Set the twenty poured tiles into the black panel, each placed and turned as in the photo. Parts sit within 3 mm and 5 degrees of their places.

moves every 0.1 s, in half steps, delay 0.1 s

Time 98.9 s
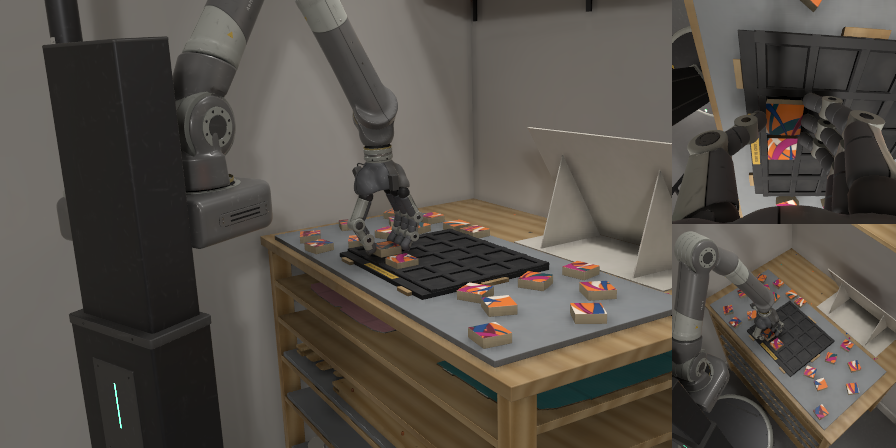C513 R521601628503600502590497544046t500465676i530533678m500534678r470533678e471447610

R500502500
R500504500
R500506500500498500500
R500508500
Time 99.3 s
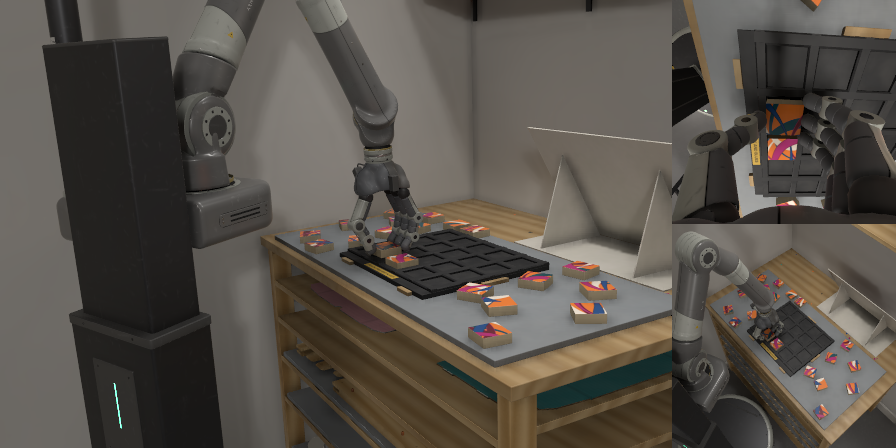C513 R521602628503600502590497544046t500465676i530533678m500534678r470533678e472447611

R500510500
hold
R500504500
hold
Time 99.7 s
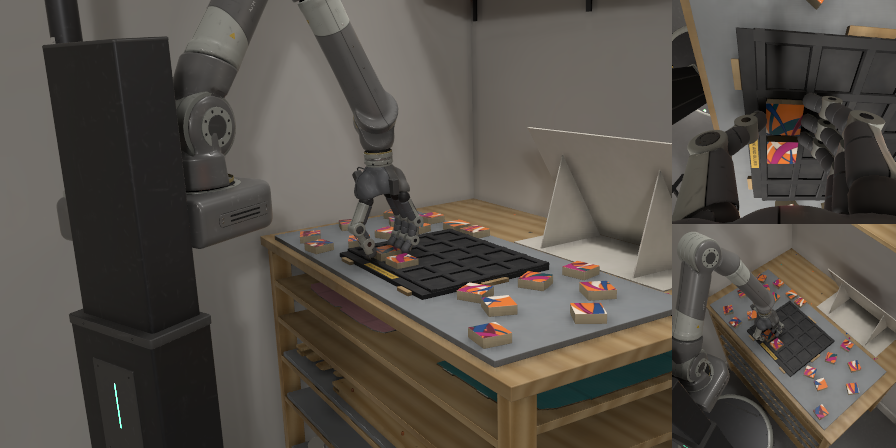C513 R521604628503600502590497544046t500465676i530533678m500534678r470533678e473448611

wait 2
Rt500503500i500499500m500497500r500499500
Rt500501500i500499500m500499500r500499500
Rt500499500i500502500m500502500r500502500
Rt500497500i500503500m500503500r500503500
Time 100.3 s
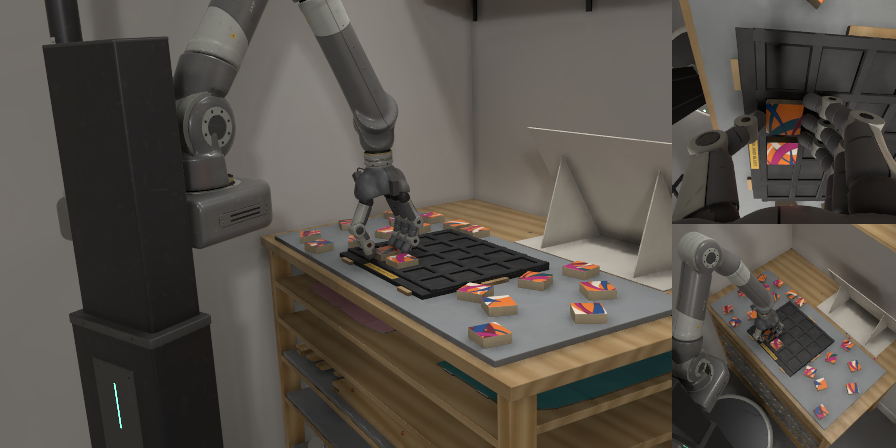C513 R521604628503600502590497544047t500464676i530533678m500534679r470533678e473448611

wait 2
Ri500501500
Rr500501500
R500494500
R500484500
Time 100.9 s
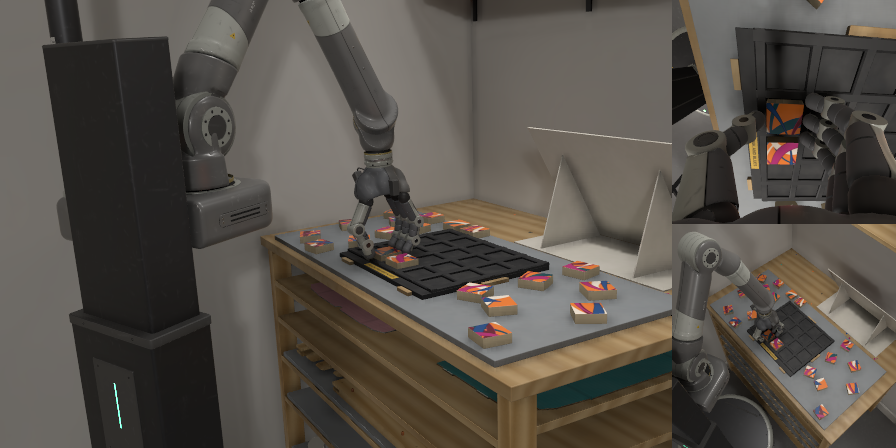C513 R521604628503600502590497544052t500462676i530536678m500537679r470536678e473448611

R497472503500502500500t500498500i500502500m500502500r500502500
R491462513500504500500
R472464536500508500500i500502500r500502500
R450476567498514501500
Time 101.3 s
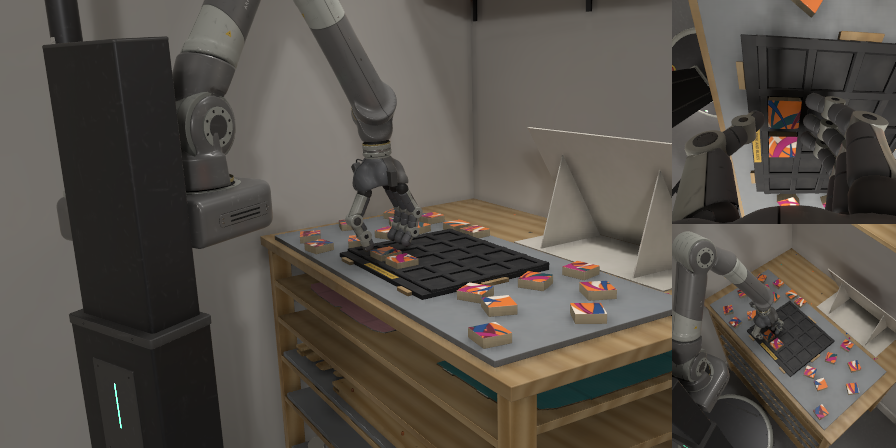C513 R519597630503600502591496542055t500460676i530538678m500538679r470538678e465444609

R434488588498518501500
R430496593498520501500
R429500591500520500500
R431500593500520500500
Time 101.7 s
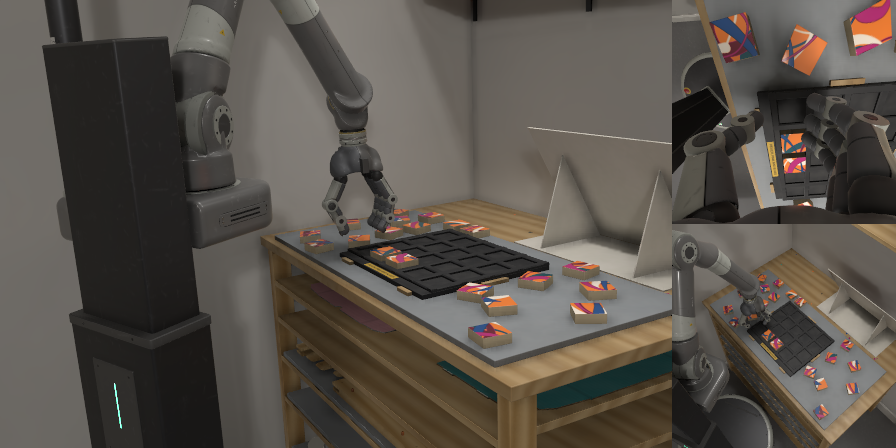C513 R506594647503600500595497530055t500460676i530538678m500539679r470538678e456445615

R430500593501520502500
R430500593502518501500
R431502591502518499500e444522540
R431504591500520500500
